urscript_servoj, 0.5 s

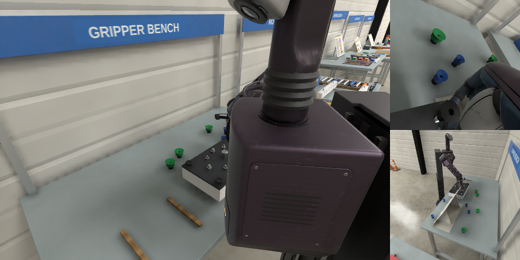R joints 60 125 -109 111 -144 41 -70, 114 -613 138, 0 0 -100, 10 -100 0, 14, tips 13 20 104, 13 55 105, 6 37 53, -8 35 47, -18 35 43. Torso joints 748. Base. Camera 129 285 635, 15 -87 -47, -99 -15 -3
servoj([1.0403, 2.1767, -1.9064, 1.9307, -2.5200, 0.7223, -1.2206])
rq_move(211)
set_thumb([0.013, 0.020, 0.104])
set_index([0.013, 0.055, 0.105])
set_middle([0.006, 0.037, 0.053])
set_ring([-0.008, 0.035, 0.047])
set_little([-0.018, 0.035, 0.043])
set_torso([0.748])
set_base([0.000, 0.000, 0.0000])

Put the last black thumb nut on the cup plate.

servoj([1.0746, 2.1464, -1.9665, 1.9064, -2.5689, 0.7156, -1.1769])
rq_move(255)
set_thumb([0.014, 0.032, 0.101])
set_index([0.015, 0.044, 0.102])
set_ring([-0.009, 0.034, 0.048])
